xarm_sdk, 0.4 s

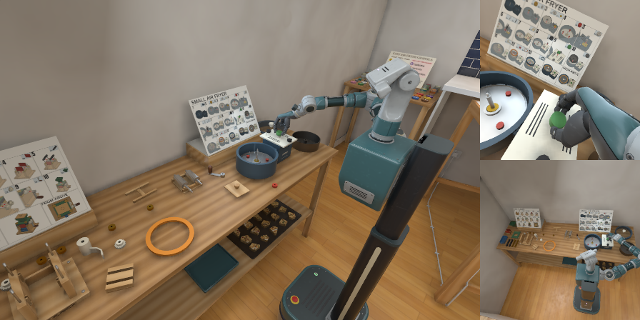R 592 -194 167, 3 27 -96, 100 1 3, 27, tips 15 25 124, 24 67 125, 6 67 125, -10 42 56, -22 42 51. Base. Camera -130 884 815, 57 -61 -55, -71 -71 5
arm.set_servo_cartesian([591.7, -194.3, 166.9, 178.2, -15.9, 91.0])
arm.set_gripper_position(237)
arm.move_thumb(14.8, 25.3, 124.0)
arm.move_index(24.1, 66.8, 125.3)
arm.move_middle(6.1, 67.3, 124.7)
arm.move_ring(-10.3, 42.3, 55.8)
arm.move_little(-21.9, 41.5, 50.8)
base.move(0.0, 0.0, 0.0)

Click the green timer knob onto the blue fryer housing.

arm.set_servo_cartesian([591.8, -193.6, 157.8, 178.2, -15.9, 91.0])
arm.set_gripper_position(105)
arm.move_thumb(17.8, 52.4, 114.8)
arm.move_index(21.7, 51.6, 120.5)
arm.move_middle(5.7, 54.8, 119.9)
arm.move_ring(-10.1, 42.2, 55.8)
arm.move_little(-21.5, 41.5, 50.8)
base.move(0.0, -0.1, 0.0)
